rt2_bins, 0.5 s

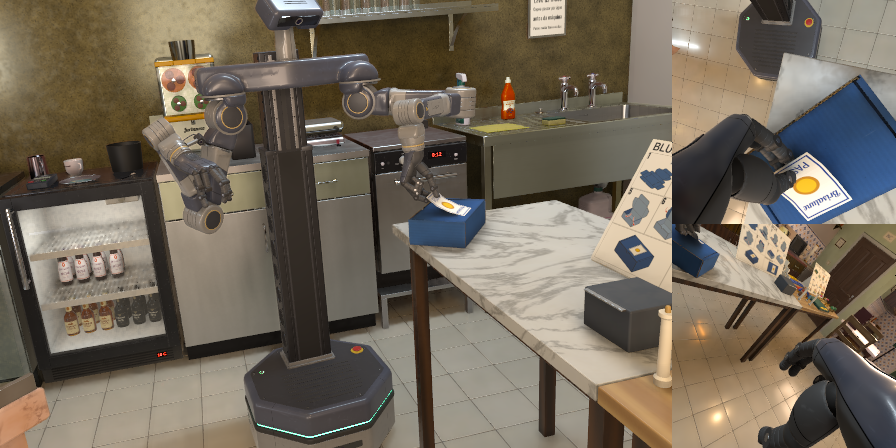R 330 -297 993, 21 15 -97, 79 56 26, 71, tips 16 4 124, 23 89 125, 6 90 125, -10 40 66, -21 39 60. L 419 276 934, 46 49 -74, 51 54 67, 0, tips 15 -41 124, 23 -52 125, 7 -53 125, -10 -43 56, -22 -42 51. Base. Camera 1856 -443 1335, -92 28 -28, 31 95 -8

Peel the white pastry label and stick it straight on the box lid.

0 128 128 128 128 128 128 69 128 128 128 128 128 128 128 128 128 128 128 128 128 128 128 125 124 115 128 128 128 255 128 128 128 128 128 128 128 128 128 128 128 128 128 128 128 128 128 128
